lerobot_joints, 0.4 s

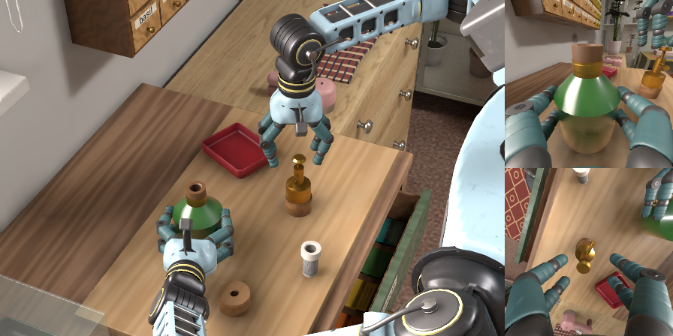R joints 91 62 -95 115 -92 86 -156, 435 -243 151, 1 0 -100, 88 48 1, 57, tips 18 -37 131, 19 37 131, -19 36 131, -19 -37 131. L joints 64 22 -105 70 -140 -25 -62, 545 -94 72, 34 -93 -16, -94 -34 0, 76, tips 19 44 131, 19 -48 131, -19 -47 131, -19 45 131. Torso joints 765. Camera 22 765 1073, 33 -67 -66, -91 -42 -2
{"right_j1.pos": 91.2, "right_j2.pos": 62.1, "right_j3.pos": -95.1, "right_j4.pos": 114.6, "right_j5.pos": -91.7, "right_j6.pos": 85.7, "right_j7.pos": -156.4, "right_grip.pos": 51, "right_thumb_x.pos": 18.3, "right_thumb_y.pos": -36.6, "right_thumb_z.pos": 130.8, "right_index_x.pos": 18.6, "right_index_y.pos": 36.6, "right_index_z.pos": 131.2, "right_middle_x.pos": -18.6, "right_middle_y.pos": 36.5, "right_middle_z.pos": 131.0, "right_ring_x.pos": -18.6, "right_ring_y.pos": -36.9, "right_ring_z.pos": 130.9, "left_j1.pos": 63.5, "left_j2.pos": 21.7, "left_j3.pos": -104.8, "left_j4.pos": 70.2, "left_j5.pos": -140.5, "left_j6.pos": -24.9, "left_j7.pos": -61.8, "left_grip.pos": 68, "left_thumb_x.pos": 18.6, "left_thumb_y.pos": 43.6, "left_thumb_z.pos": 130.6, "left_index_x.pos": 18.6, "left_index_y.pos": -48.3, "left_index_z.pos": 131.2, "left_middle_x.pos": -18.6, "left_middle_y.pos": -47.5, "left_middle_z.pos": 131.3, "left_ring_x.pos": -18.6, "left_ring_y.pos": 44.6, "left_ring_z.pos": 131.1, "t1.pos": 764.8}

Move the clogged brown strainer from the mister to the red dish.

{"right_j1.pos": 94.2, "right_j2.pos": 42.3, "right_j3.pos": -93.1, "right_j4.pos": 95.3, "right_j5.pos": -87.1, "right_j6.pos": 89.2, "right_j7.pos": -149.1, "right_grip.pos": 51, "right_thumb_x.pos": 18.3, "right_thumb_y.pos": -36.4, "right_thumb_z.pos": 130.8, "right_index_x.pos": 18.6, "right_index_y.pos": 36.6, "right_index_z.pos": 131.2, "right_middle_x.pos": -18.6, "right_middle_y.pos": 36.6, "right_middle_z.pos": 130.9, "right_ring_x.pos": -18.6, "right_ring_y.pos": -36.7, "right_ring_z.pos": 130.9, "left_j1.pos": 63.5, "left_j2.pos": 21.7, "left_j3.pos": -104.8, "left_j4.pos": 70.1, "left_j5.pos": -140.4, "left_j6.pos": -24.9, "left_j7.pos": -61.8, "left_grip.pos": 55, "left_thumb_x.pos": 18.6, "left_thumb_y.pos": 7.7, "left_thumb_z.pos": 123.5, "left_index_x.pos": 18.6, "left_index_y.pos": 7.4, "left_index_z.pos": 114.9, "left_middle_x.pos": -18.6, "left_middle_y.pos": 6.6, "left_middle_z.pos": 115.4, "left_ring_x.pos": -18.6, "left_ring_y.pos": -7.3, "left_ring_z.pos": 115.0, "t1.pos": 765.3}
